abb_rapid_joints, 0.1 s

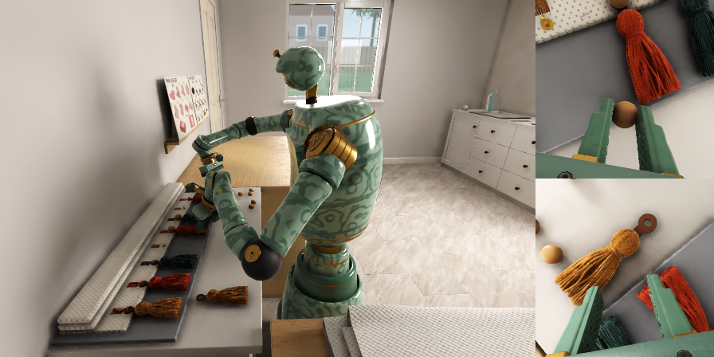R joints 84 51 -86 95 132 -108 105, 455 -256 848, -31 16 -94, 47 88 -1, 43. L joints 49 33 -55 122 73 -105 -115, 470 88 849, 37 -28 -89, -58 -82 1, 23. Torso joints 272. Base. Camera 272 896 1350, -4 -93 -37, -100 4 -1
T_ROB_R: MoveAbsJ [83.7,51.1,-86.0,94.9,132.3,-107.7,105.4], vmax, fine, tool0;
T_ROB_R: g_MoveTo 42.7;
T_ROB_L: MoveAbsJ [49.4,33.4,-55.0,122.0,73.3,-105.1,-115.4], vmax, fine, tool0;
T_ROB_L: g_MoveTo 22.9;
Set_torso [271.7];
Set_base [0.0,0.0,0.0];

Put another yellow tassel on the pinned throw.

T_ROB_R: MoveAbsJ [82.8,55.4,-86.0,100.8,128.9,-98.9,118.1], vmax, fine, tool0;
T_ROB_L: MoveAbsJ [48.6,39.1,-50.8,119.8,73.3,-103.1,-113.6], vmax, fine, tool0;
T_ROB_L: g_MoveTo 0.3;
